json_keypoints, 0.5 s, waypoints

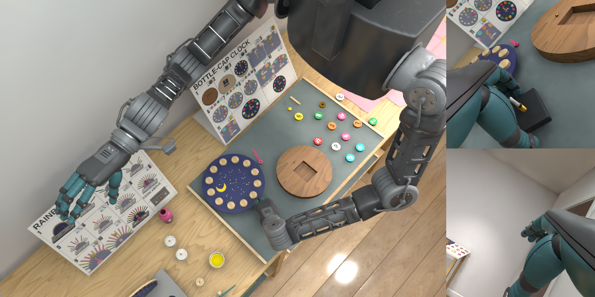R 747 -83 649, 72 16 -67, 67 6 74, 96, tips 15 -12 123, 21 106 124, 4 106 125, -13 107 122. L 376 84 24, -2 -2 -100, 46 89 -3, 67, tips 15 -6 125, 21 -87 125, 4 -88 125, -12 -88 122. Base. Camera 677 313 1439, -24 -34 -91, -71 70 -8
{"right": {"points": [660.5, -102.6, 729.7, 708.0, -86.9, 606.2, 786.1, -79.9, 691.6], "thumb": [15.0, -12.1, 123.0], "index": [21.1, 105.7, 124.2], "middle": [4.0, 106.4, 125.3], "ring": [-12.5, 106.7, 121.6]}, "left": {"points": [378.1, 87.1, 144.4, 395.5, 123.0, 23.2, 355.8, 45.9, 25.7], "thumb": [15.1, -6.0, 124.6], "index": [21.0, -87.4, 125.4], "middle": [4.1, -88.1, 125.3], "ring": [-12.4, -88.0, 121.6]}, "base": [0.0, 0.0, 0.000]}

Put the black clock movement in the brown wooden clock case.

{"right": {"points": [660.4, -102.6, 729.8, 707.9, -86.9, 606.2, 786.1, -79.9, 691.6], "thumb": [14.9, -12.0, 123.1], "index": [21.1, 105.6, 124.3], "ring": [-12.6, 106.7, 121.6]}, "left": {"points": [377.4, 87.9, 144.4, 395.3, 123.9, 23.2, 354.7, 46.6, 25.8], "thumb": [15.3, -6.1, 124.7], "index": [21.0, -87.6, 125.4], "middle": [3.6, -88.1, 125.4], "ring": [-12.5, -88.7, 121.6]}}
